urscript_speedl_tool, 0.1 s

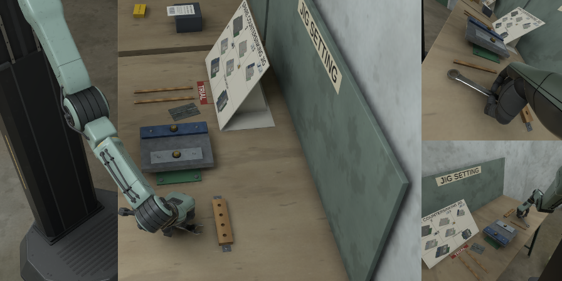R -104 1208 891, 2 100 5, 39 -5 92, 3, tips 23 41 128, 24 72 130, 8 52 83, -13 50 73. Base. Camera 1223, 0 70 72, 100 0 0

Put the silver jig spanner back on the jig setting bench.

speedl(in_tool([-0.011, 0.022, -0.076, 0.00, 0.00, 0.00]), a=5)
rq_move(254)
set_thumb([0.000, 0.000, 0.000])
set_index([-0.006, -0.013, 0.003])
set_middle([0.000, 0.000, 0.000])
set_ring([0.000, 0.000, 0.000])
set_base([0.000, 0.000, 0.00])
